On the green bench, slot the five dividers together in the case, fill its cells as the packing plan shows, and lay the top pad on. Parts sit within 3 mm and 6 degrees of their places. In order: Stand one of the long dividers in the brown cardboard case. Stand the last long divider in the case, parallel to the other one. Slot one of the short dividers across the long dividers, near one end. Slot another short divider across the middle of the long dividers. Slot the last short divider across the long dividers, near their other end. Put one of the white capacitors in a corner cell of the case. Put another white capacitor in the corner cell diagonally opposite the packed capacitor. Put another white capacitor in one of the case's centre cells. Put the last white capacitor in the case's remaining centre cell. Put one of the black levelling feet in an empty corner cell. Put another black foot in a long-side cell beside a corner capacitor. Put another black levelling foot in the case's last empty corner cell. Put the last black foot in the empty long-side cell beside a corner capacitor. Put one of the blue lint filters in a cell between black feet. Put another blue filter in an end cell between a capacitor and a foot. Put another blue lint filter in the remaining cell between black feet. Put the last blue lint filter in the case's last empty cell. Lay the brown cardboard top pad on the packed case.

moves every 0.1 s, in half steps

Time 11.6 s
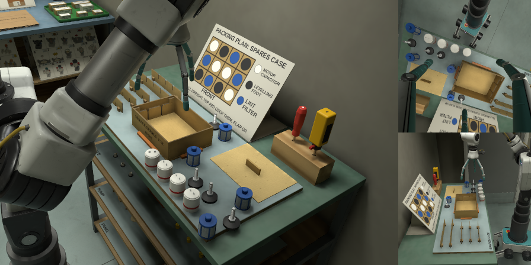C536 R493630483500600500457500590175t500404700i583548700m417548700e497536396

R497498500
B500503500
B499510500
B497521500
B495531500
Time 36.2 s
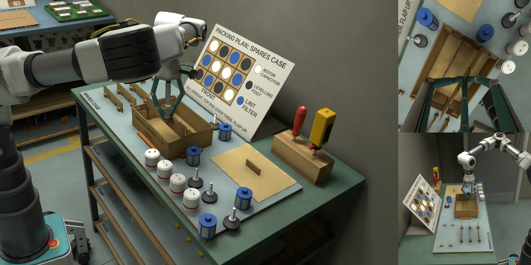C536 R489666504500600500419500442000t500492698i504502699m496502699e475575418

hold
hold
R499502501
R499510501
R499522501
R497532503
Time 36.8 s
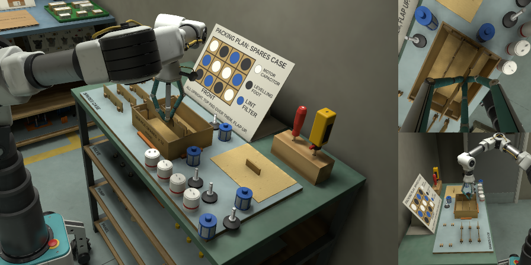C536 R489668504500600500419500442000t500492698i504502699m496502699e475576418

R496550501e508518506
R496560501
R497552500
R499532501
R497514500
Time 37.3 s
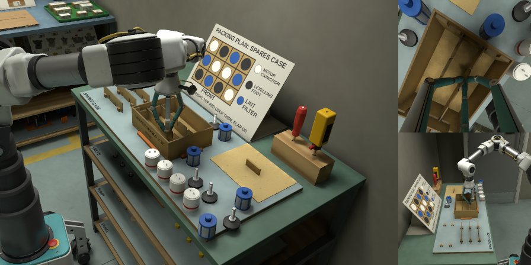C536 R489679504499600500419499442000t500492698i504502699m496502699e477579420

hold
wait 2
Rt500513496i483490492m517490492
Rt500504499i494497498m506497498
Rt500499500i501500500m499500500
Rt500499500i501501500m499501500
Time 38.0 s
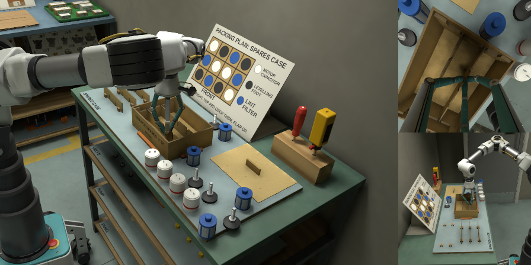C536 R489679504500600500419500442002t500490698i505503699m495503699e477580420

Rt500498500i502501500m499501500
Rm498501500
R499498501t500498500
hold
R499492501i503502500m497501500
R496464501t500501500
R496432504t500502500i503501500m498501500
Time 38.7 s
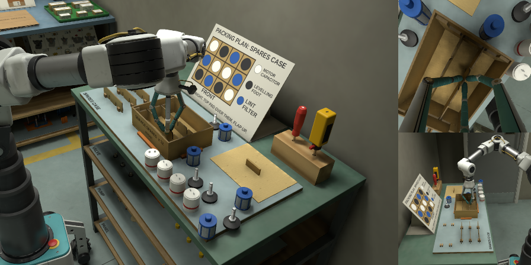C536 R489677504500600500419500442009t500488699i509506699m490505699e477579420

R488406517t500501500i502501500m499501500
R481402535t500499501m499501500e488456520
R466432572
R453468601t500496501i503501500m497502500
R444496621t500495500i505502500m496502500
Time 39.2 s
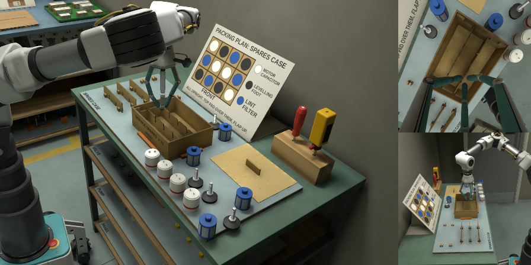C536 R483662517500600500419500442015t500486700i512507699m488507699e476571428

R441504626i504502500m496502500e511490620
R440504628e502488620
R440504625
R440504625
R441504623501502499500
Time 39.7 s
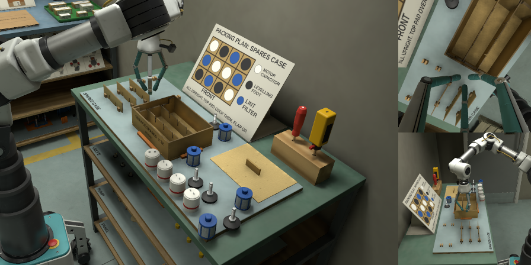C536 R471663545500600499419499442022t500483699i515508699m485509699e476569457

R440502625
R440506622
R443514616
R450526604
R465536570
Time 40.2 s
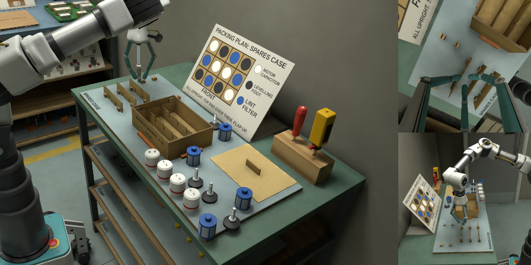C536 R459667571500600499418499443022t500483699i515508699m485509699e470572484

R481540535e492522535
R493530510
R499514501
hold
hold
hold
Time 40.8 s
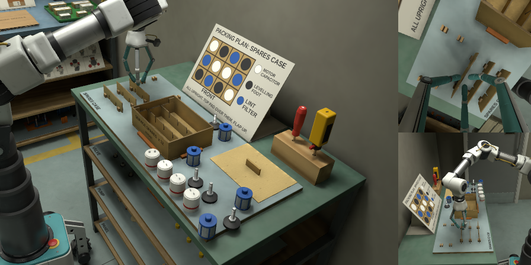C536 R457672574500600500418500443022t500483699i515508699m485509699e469575489

R497514500
R497528500
R496538501
R497536503t500502500i498499500m502499500
R497528503t500505500i496498500m504498500
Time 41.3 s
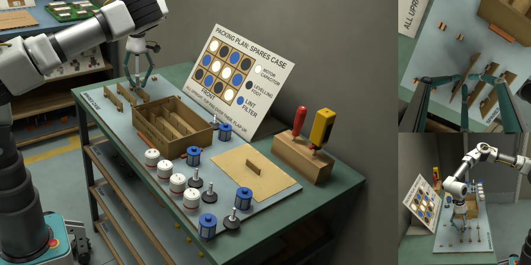C536 R457678574500600500418500443019t500484699i514508699m486508699e470578490

R497518500i496498500
R497510500t500505500i496498500m504498500
R497504500t500505500i496498500m504498500
Rt500505500i496498500m504498500
Rt500505500i496497500m504497500
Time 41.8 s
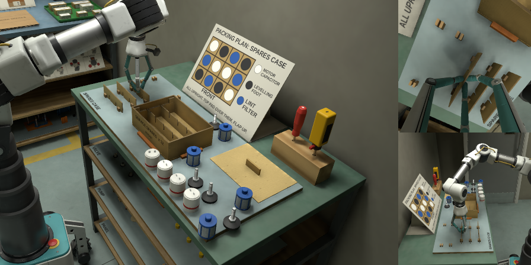C536 R457681574500600500418500443006t500491700i508505700m492505700e470579490

Rt500499500i496497500m504497500
Rt500499500i500499500m505497500
Rm505496499
Rt500508498i492495497m507496497
Rt500515495i484491493m513492493
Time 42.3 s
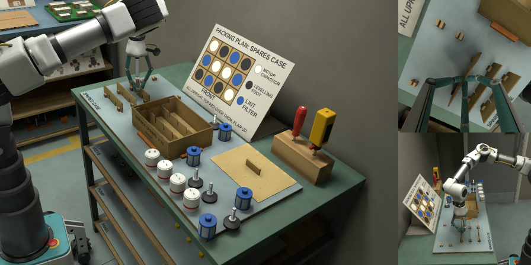C536 R457681574500600500418500443001t500491700i506504700m496503700e470579490

Rt500519492i478487489m519488489
hold
Rt500517493i480487490m519487490
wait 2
R499470501
R499438501
